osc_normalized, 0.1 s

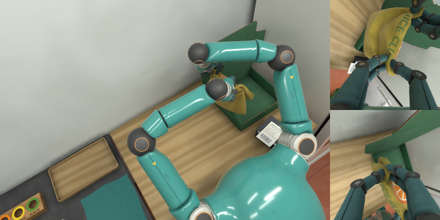R 517 -180 327, 17 -44 -88, -33 -87 37, 1, tips 0 -7 146, 12 10 147, -12 11 146. L 388 -175 327, 26 -58 -77, 47 -62 63, 1, tips 0 17 144, 12 -1 147, -12 -1 145. Base. Camera -66 297 1189, 52 -19 -83, -54 -83 -15

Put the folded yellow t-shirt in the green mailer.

[0.004, -0.060, 0.009, -0.005, -0.003, 0.000, 1.00, 0.000, 0.000, 0.000, 0.000, 0.000, 0.000, 0.000, 0.000, 0.000, 0.003, -0.062, 0.010, -0.011, 0.003, 0.000, 1.00, 0.000, 0.000, 0.000, 0.000, 0.000, 0.000, 0.000, 0.000, 0.000, 0.000, 0.000, 0.000]
